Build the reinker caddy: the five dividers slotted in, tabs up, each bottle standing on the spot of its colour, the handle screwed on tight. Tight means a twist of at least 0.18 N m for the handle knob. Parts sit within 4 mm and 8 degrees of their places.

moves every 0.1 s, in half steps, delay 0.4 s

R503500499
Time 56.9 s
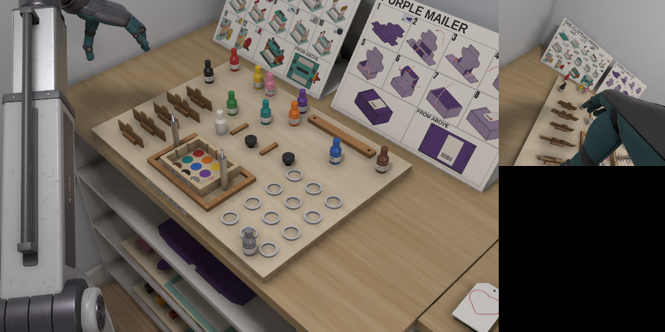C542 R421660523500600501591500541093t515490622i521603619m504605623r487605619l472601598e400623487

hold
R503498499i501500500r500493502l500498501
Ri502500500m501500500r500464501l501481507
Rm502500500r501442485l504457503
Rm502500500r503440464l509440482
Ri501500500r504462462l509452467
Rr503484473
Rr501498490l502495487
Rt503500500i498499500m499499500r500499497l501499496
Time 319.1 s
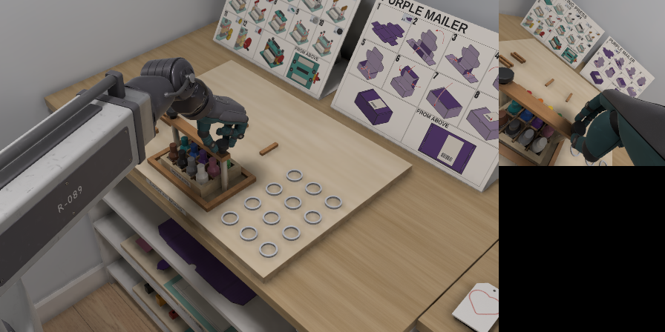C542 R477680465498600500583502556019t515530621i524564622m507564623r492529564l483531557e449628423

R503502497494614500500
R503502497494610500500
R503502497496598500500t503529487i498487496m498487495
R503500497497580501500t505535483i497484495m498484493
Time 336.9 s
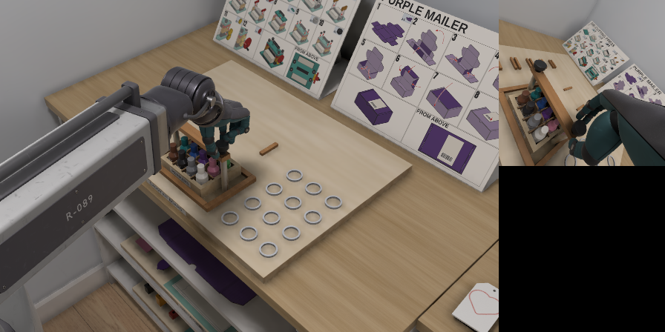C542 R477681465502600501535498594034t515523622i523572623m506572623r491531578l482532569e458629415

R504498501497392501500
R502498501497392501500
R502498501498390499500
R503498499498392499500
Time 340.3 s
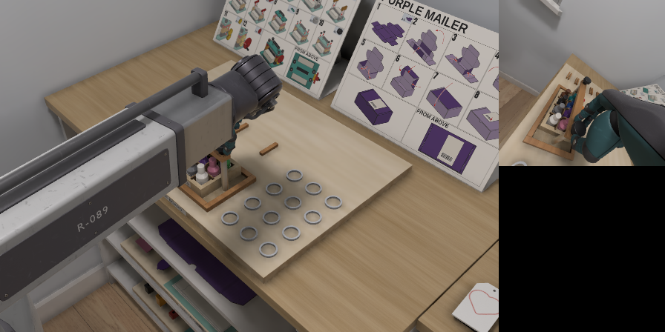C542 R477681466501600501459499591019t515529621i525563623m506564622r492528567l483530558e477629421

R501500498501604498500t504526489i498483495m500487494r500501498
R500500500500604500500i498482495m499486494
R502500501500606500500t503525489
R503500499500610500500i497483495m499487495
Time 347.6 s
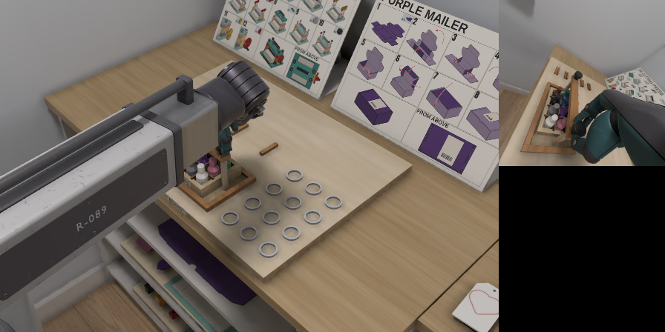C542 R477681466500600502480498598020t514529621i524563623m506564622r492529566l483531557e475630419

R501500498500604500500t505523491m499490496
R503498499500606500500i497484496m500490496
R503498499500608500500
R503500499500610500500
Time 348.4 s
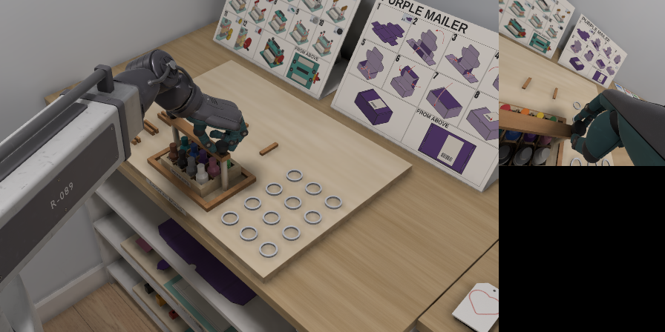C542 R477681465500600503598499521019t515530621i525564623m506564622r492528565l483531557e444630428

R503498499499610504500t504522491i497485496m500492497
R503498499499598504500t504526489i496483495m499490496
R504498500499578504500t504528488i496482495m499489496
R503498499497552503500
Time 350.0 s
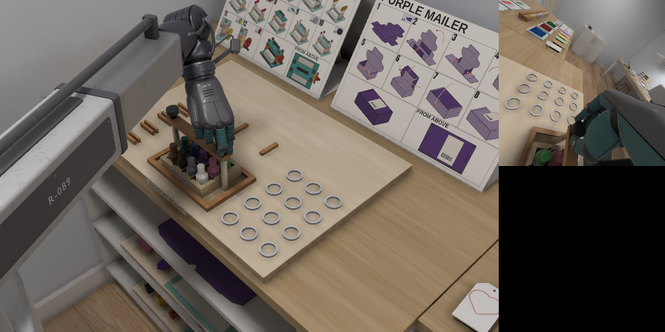C542 R478681465501600502538501407023t515527622i523565623m505564622r491528565l483531556e456630465

R503500499501390498500t500497500i500507499r499502509l500500509
R501500498501392496500i500502499r499502508l500500510
R501498498501392496500i500498500m500500501r499502507l500501509
R503498499501392498500m500500501r500501503l500500504
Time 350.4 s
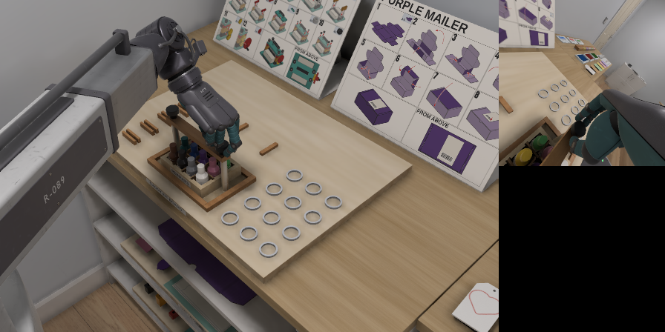C542 R478681465501600501586500449030t515524622i524569624m505569622r492528566l482531557e446630454

R503500497501390498500r500501502l500501502
R503500497501390498500l500501502
R503500499503394499500
R504498500503398499500l500501502
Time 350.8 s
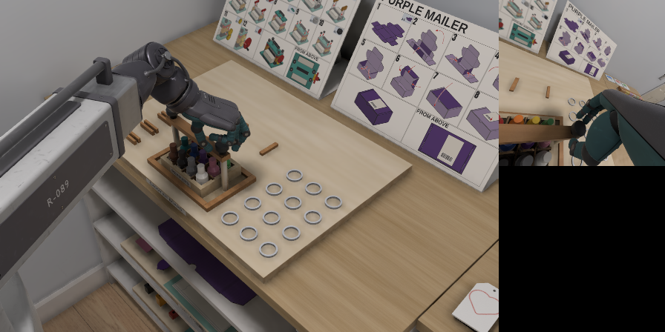C542 R477681466501600501597499524035t515522621i524573623m506572623r491531577l482531568e443630433

R505498498503396499500
R504498500500392500500
R504498501500392500500
R504498501501392503500
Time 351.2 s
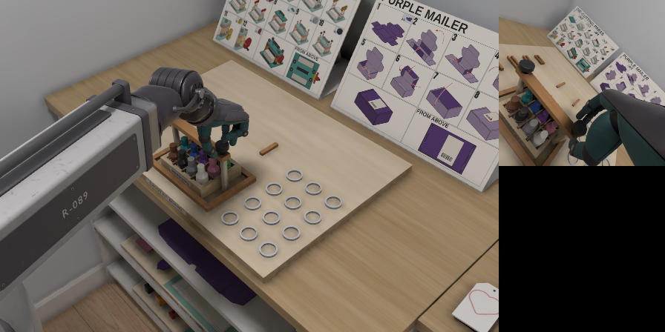C542 R477682465502600501552498586035t515522621i524572623m506572623r491531578l482532570e452630418

R502500501499390502500
R502500501499390502500
R504498500499390502500
R504498500497390501500
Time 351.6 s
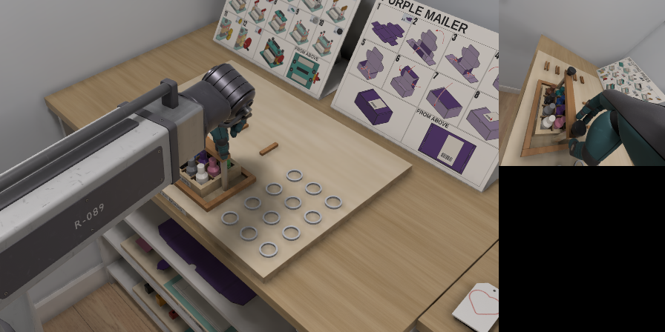C542 R477681465503600502478499597035t515522621i524572623m506572623r491532578l482532570e470630417

R502498501498390499500
R502498501498390499500
R503498499496402500500
R502498501496418500500
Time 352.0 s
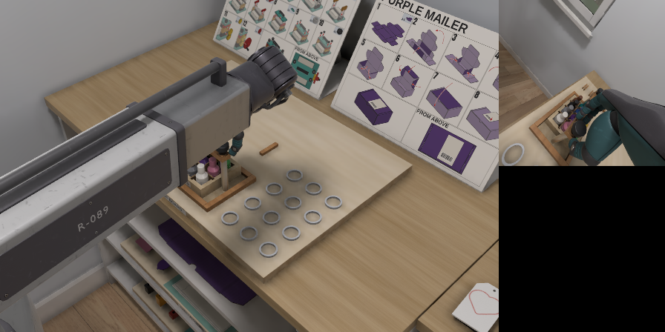C542 R478681465502600503415500553035t515522621i524572623m506572623r491532578l482532570e486630430

R500498500497446501500
R501498498498476499500
R503500499
R503500499
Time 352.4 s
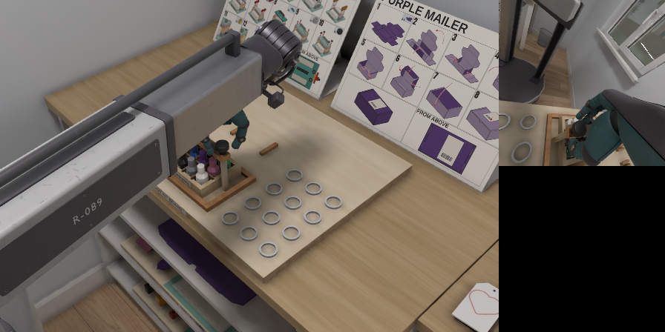C542 R478681465501600503402502482035t515522621i524572623m506572623r491532578l482532570e491629449

R503500499499500502500i500499500m500499500
Rt500503501i500496500m500496500
Rt500506501i500493500m500493500
Rt500509500
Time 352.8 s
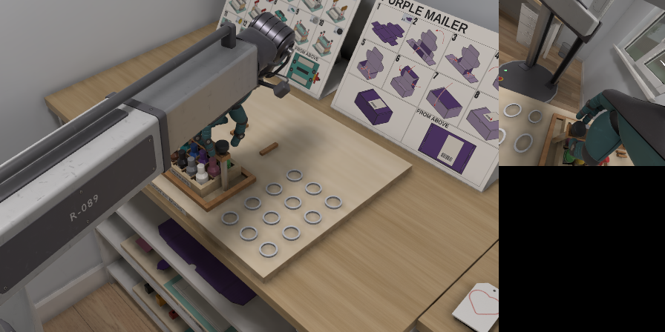C542 R478681465501600502406502465035t515522621i524572623m506572623r491532578l482532570e489629456

Rt500505500i500494500m500495500
Rt500501500i500497500m500499500
Rt501514495i499492498m500493497r500499497l501500499
Rt503527488i498486496m500486494r500499496l501499496
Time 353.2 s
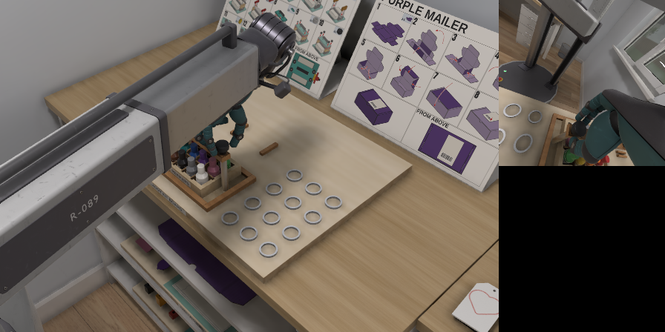C542 R478681465501600502406501465026t515526622i524567623m506567623r491532578l482532570e489630456

Rt505535483i497482494m499482492r500499496l502499496
R501500498500510500500m499483492r500499496l502499496
R501500498500524500500i497481494m499482492r500499496l502500496
R501500498502554501500m500483492r500499496l501499496
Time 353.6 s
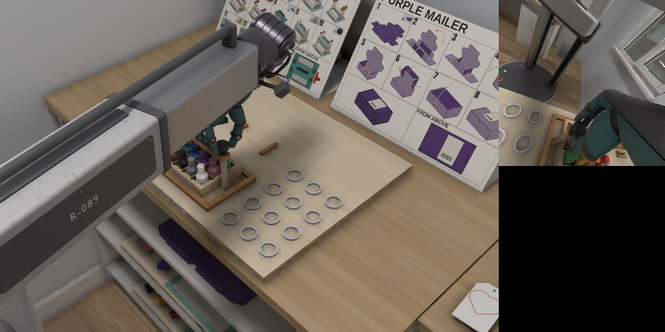C542 R478681465501600502406501465021t515529622i524564623m506565623r491531578l482532569e489630456

R501502498502586501500r500499496l501499496
R503500499501606503500r500499496l500500496
R503500499503614503500t504533484r500499496
R503500499503616503500t504532485i496482495m499484493r500499496
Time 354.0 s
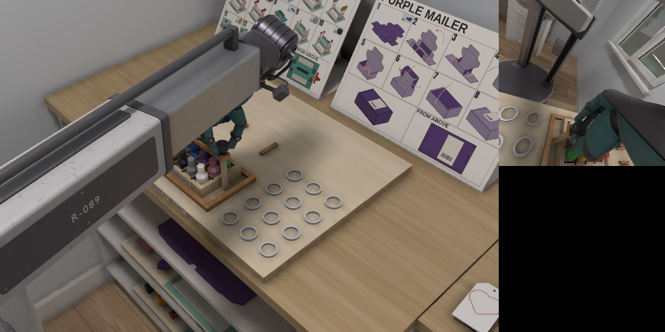C542 R478681465501600502403501477019t515530622i524564623m505564622r491530573l484531563e490630454

R501500498504616501500t504531485i496483495r500500496l500501498
R501500498502614501500t504530486m500485493r500500496
R503500499502614501500t504529487i498483495m500486494r500500496
R503500499502612501500t504528488i498484496
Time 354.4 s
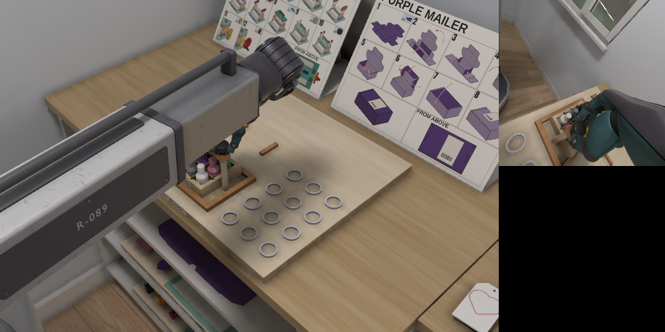C542 R478681465501600502414500550019t515530622i525564623m506564622r492529569l483531559e490630436

R501500496504614501500t504527488r500500497
R501500496504612501500m500486494
R503500499503604499500t504524490i497486496m500487495
R503500499501604498500t503522491i498487496m500488495
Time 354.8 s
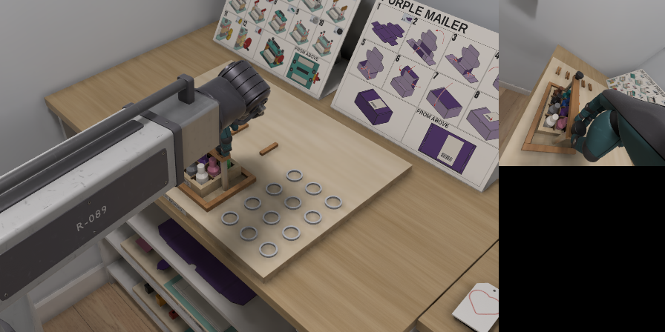C542 R478681466501600501478499598019t515530622i524564623m506564623r492528565l483531557e475630419

R503500499500606500500
R503500499500604500500t504524490i497485496m500486494
R503500499501592498500t506530486i496481495m500482492
R505500498501580498500t507532484i496480494m499481491
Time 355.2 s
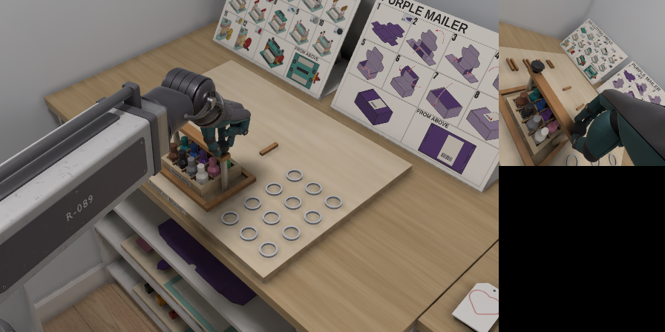C542 R477682465500600502554498584019t515530622i524564623m506565623r492528564l483531556e456630416

R505500498500568500500
R503500497499560502500t508531485i497482494m498482492
R503500497499550502500t510530486i497484495m499483492
R503500497499542502500t511529488m499484493
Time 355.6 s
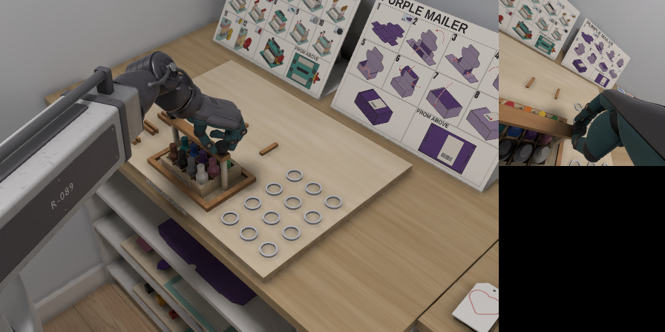C542 R477682466501600503596498530019t513531621i524564623m507565623r492528564l483531556e444630427

R503500497499540502500t512528488i497486496
R503500497499540502500t512527488m500485493
R502500494499540502500t513526489i497487496m501486494
R501500496499540502500
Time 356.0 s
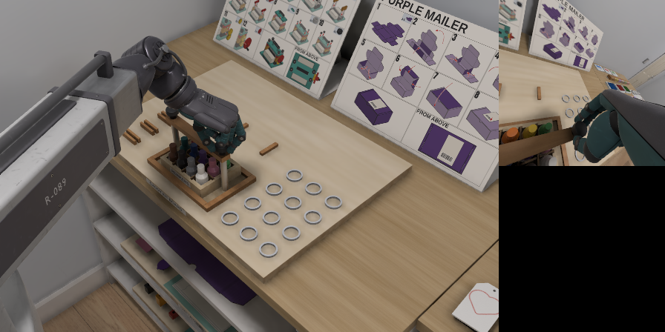C542 R477682466502600503600498490018t510530621i524562623m506565623r492528564l483531556e442630438

R503500497499540502500t514525490
R503500499499534502500m499487495
hold
Rt516525490i498487497
